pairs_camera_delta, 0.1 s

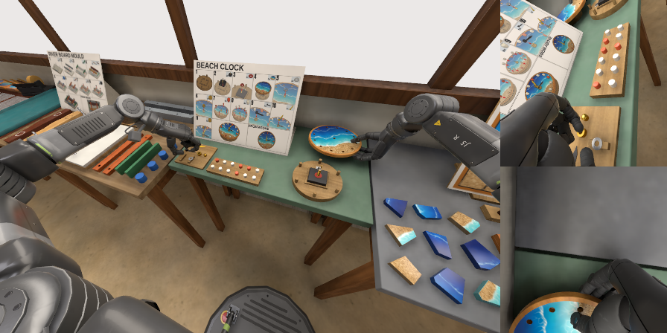R 381 -80 610, -50 -14 86, 39 85 36, 9, tips 15 34 124, 22 58 125, 4 58 125, -13 59 121, -27 66 109. L -232 -50 633, 6 65 75, -96 25 -13, 12, tips 17 -27 106, 18 -66 108, 6 -43 74, -10 -40 66, -21 -39 59. Base. Camera 1253, -6 -65 -75

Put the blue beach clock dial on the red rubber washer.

R: position x=+0 y=+1 z=+0 rotation rx=-0.6 ry=+0.2 rz=-0.1 grip=-9 thumb thumb_x=+4 thumb_y=+32 thumb_z=-15 index index_x=-1 index_y=-16 index_z=-6 middle middle_x=+0 middle_y=-8 middle_z=-4 ring ring_x=+1 ring_y=-4 ring_z=-2 little little_x=+1 little_y=-2 little_z=-1 | L: position x=+2 y=+0 z=-1 thumb thumb_x=+0 thumb_y=+0 thumb_z=+0 index index_x=+0 index_y=+0 index_z=+0 middle middle_x=+0 middle_y=+0 middle_z=+0 ring ring_x=+0 ring_y=+0 ring_z=+0 little little_x=+0 little_y=+0 little_z=+0 | base forward=+0 left=+0 turn_left=+0.0
